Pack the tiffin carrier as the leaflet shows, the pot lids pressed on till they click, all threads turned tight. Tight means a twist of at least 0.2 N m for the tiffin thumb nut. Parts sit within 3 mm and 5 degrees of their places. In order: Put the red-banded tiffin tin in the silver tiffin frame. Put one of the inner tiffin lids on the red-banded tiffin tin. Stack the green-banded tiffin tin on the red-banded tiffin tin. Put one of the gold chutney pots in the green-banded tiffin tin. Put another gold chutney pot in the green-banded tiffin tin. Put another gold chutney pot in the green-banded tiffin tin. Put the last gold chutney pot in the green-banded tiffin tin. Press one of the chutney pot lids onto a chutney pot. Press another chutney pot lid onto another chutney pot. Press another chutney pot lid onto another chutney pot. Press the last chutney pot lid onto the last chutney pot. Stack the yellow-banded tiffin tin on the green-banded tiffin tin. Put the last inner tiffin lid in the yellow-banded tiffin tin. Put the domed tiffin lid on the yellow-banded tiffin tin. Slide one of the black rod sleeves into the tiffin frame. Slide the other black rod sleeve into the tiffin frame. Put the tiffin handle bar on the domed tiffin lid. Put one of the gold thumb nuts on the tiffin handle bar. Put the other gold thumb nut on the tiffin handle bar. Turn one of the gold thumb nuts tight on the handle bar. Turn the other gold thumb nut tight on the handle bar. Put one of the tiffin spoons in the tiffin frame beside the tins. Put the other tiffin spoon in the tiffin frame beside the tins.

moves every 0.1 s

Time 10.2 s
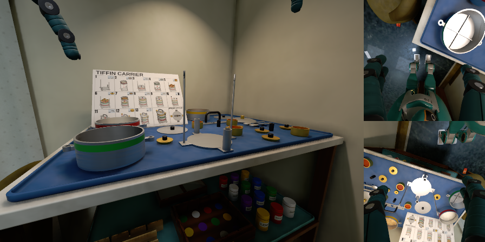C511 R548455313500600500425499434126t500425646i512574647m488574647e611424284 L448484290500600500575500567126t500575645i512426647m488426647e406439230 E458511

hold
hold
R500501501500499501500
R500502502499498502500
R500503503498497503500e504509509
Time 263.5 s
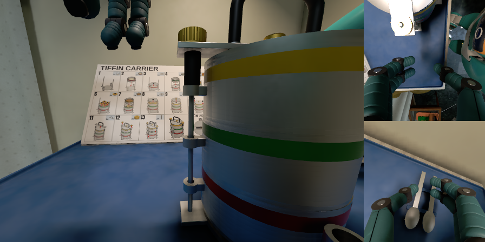C511 R612524325582557500527462412020t500481645i512518647m488518647e597451270 L489486277500600501496501400032t500525645i512476647m488476647e423440308 E516511

L500500500
R500502500
R499510500
R498519500500499499500
R498521500
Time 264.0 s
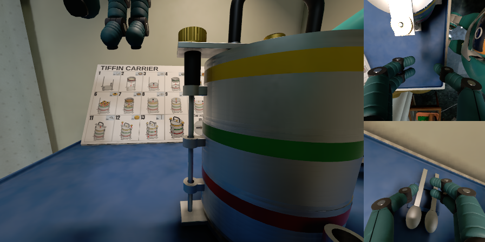C511 R612528325582557500527462412020t500481645i512518647m488518647e596454271 L489486277500600501496501400032t500525645i512476647m488476647e423440309 E516511

R500517501
R500512501
R500509500
hold
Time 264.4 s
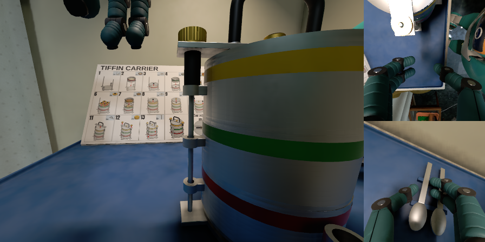C511 R612533325583556501527462412019t500481645i512518647m488518647e595458272 L489486277500600501496501400032t500525645i512476647m488476647e423440309 E516511

hold
R500502499t500503501i500496500m500496500
Rt500504501i500495500m500495500
Ri500495500m500495500
Rt500505500i500495500m500495500
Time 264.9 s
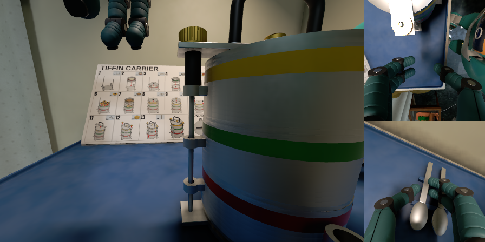C511 R612533325583556501527462412012t500485646i512514647m488514647e595458272 L489486277500600501496501400032t500525645i512476647m488476647e423440309 E516511

Rt500506500i500495500m500495500
Rt500506500i500495500m500495500
Rt500501500i500494500m500499500
Ri500494500
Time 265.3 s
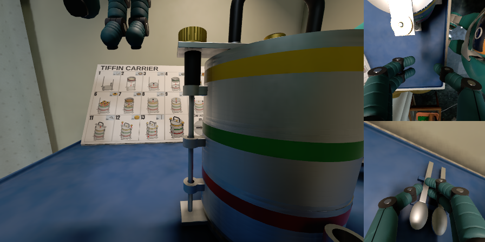C511 R612534325582557501527462412005t500488646i512508647m488512648e595458272 L489486277500600501496501400032t500525645i512476647m488476647e423440309 E516511

Rt500505498i500498499m500495498
Rt500509496i500497497m500492497
Rt500512495i500496497m500490496
Rt500509496i500497498
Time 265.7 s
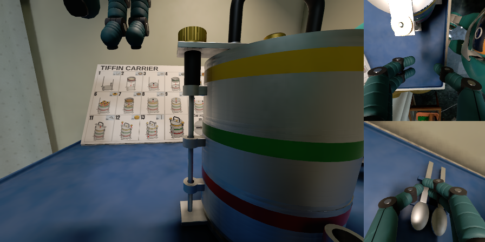C511 R612534325582557501527462412000t500490645i512504645m488512647e595458272 L489486277500600501496501400032t500525645i512476647m488476647e423440308 E516511

Rt500505498i500501500m500492497
Rt500503499i500503501m500493497
hold
R500498500
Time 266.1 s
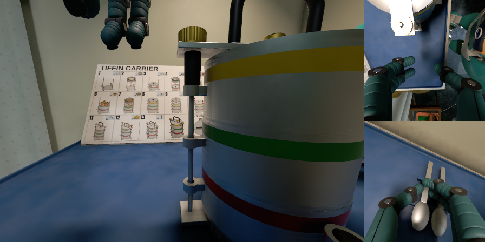C511 R612534325582557501527462412001t500490645i512505645m488512647e595458272 L489486277500600501496501400032t500525645i512476647m488476647e423440309 E516511

R500487500498499501500
R498475500495498503500
R491467500488495506500
R483466499481492508500
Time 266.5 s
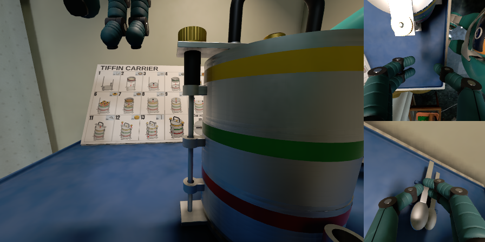C511 R610525325579561499533455417002t500490646i512505645m488512647e596452270 L489486277500600501496501400032t500525645i512476647m488476647e423440309 E516511

R470464498476490511500
R458464497473487513500
R450466496472485515500t500505498i500499500m500492497
R447471494472484517500t500506497i500498499m500491497e471479506
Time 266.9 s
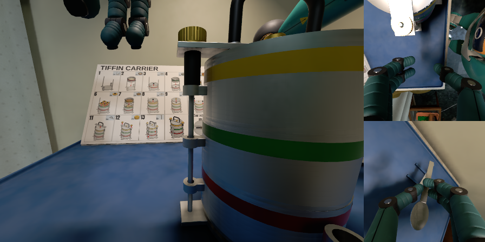C511 R593510324567573487556438445002t500490646i512505645m488512647e591444271 L489486277500600501496501400032t500525645i512476647m488476647e423440308 E516511

R446475494472483518500t500507497i500497499m500490497e463477506 Le498498499
R445476495474483519500t500508497m500489496e462481505
R445479495475482520500t500509496i500497499e461488506
R444474496476481521500m500488495e460491505
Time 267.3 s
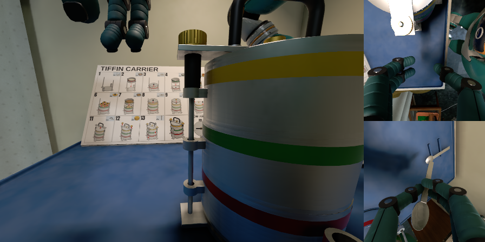C511 R572502322552582474580443482000t500491645i512503644m488512647e574436273 L489487277499600501496501400032t500525645i512476647m488476647e423440308 E516511

R444480494477481522500e461500507
R443481493479481523500t500506498i500501500m500489496e464503505
R443490487481481524500t500505498m500490496e472506505
R445498482482482524500t500506497m500489495e481511505
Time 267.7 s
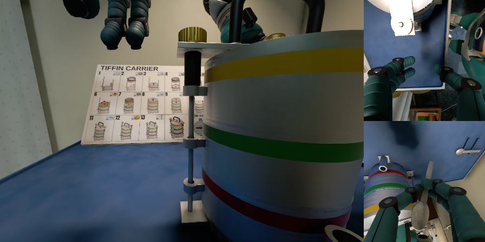C511 R547492319533586460594474521000t500491645i512503644m488512647e560436276 L489486277500600501496501400032t500525645i512476647m488476647e423440308 E516511

R453509480484483523500t500508497i500499500e490514506
R462516482486485521500t500508496m500488495
R476518488490488518500
R488520493493491514500t500507497m500489496
